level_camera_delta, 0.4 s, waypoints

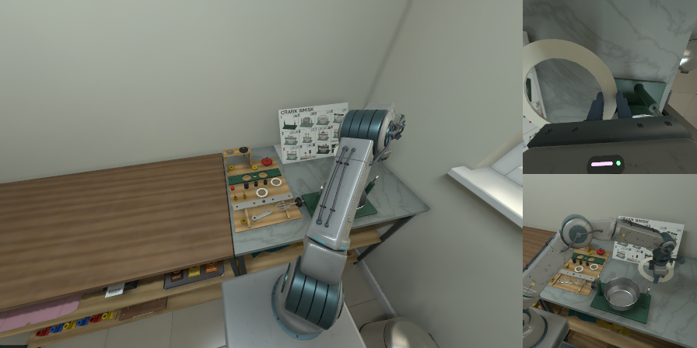R 483 553 595, 1 100 1, 39 1 -92, 21. Base. Head -14 46. Camera 696, 0 72 70, 100 0 0

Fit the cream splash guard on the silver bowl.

R479416429499445500494 B500500500
